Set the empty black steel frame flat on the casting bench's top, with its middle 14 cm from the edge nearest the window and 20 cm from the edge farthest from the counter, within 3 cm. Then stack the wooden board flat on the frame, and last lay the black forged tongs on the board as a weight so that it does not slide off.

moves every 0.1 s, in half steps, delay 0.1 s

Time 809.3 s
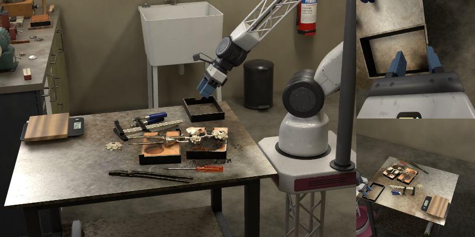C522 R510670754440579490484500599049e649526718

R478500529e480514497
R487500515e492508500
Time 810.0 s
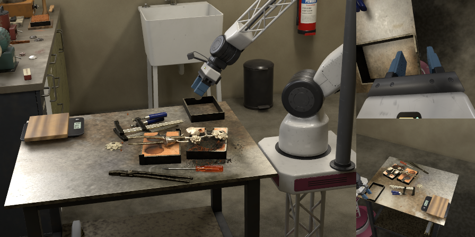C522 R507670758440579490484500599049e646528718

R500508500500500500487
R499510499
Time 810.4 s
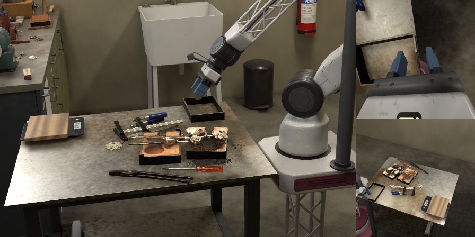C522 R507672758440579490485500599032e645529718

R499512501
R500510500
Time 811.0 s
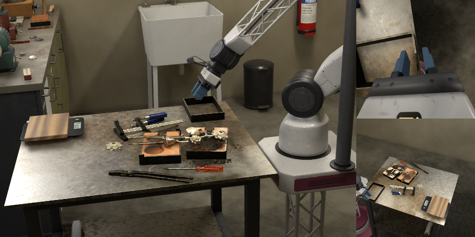C522 R506675758440579490485500599032e644531719

R500512500
R500512500
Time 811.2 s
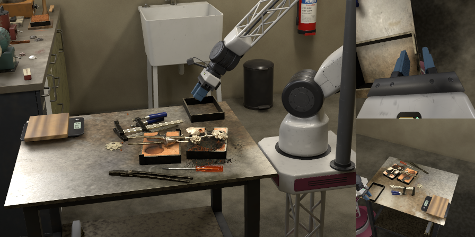C522 R506677758440579490485500599032e643531719

R500510500500500500468
R500510500
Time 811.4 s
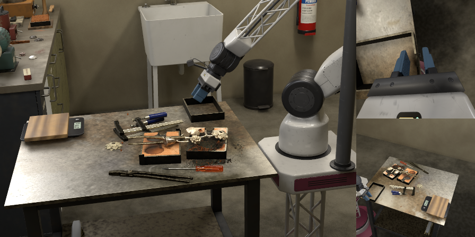C522 R506678758440579490485500599032e643532719

R500512500
hold
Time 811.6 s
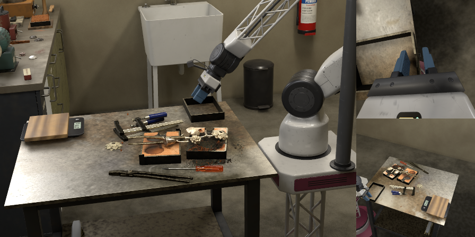C522 R506679758440579490485500599025e642533720

hold
hold
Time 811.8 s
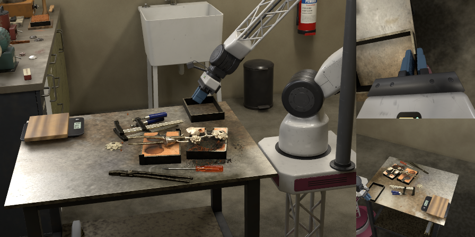C522 R506679758440579490485500599004e642533720

hold
hold
R500486500
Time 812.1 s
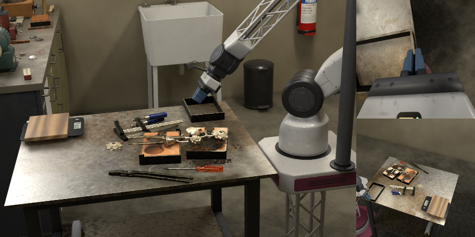C522 R506679758440579491484500599004e642533720

R500470500
R497454497
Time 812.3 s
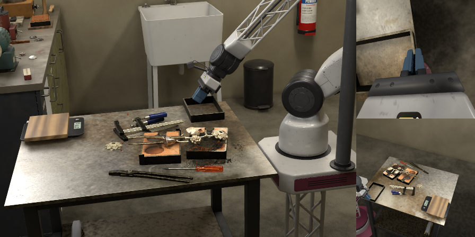C522 R506679758440579491485499599004e643533720

R496444496
R497452494
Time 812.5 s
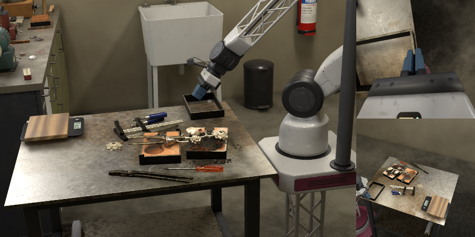C522 R506673757440579492484498599005e645528719

R497468494
R497484497
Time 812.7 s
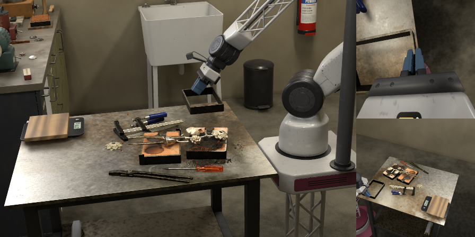C522 R506668757440579492485499599005e646526719

hold
hold
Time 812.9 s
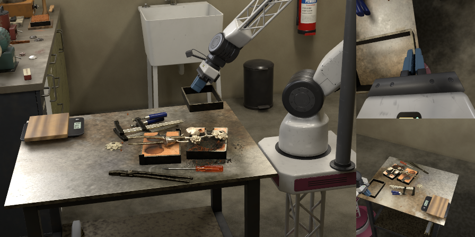C522 R505667757440579492485499599005e646525719

R490484490
R475470477494498500500
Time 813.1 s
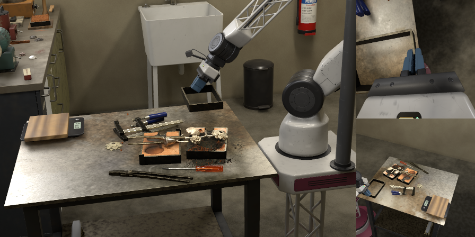C522 R505667757440579492485499599005e646525720

R459458459494494500500e487476527
R445454448494492500500e474470533
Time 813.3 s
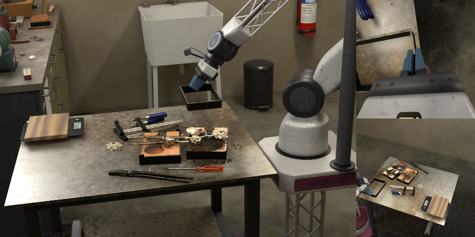C522 R502664753440579491484499599005e645522722

R432458437496492498500e457466539
R425468430496494498500e441470540
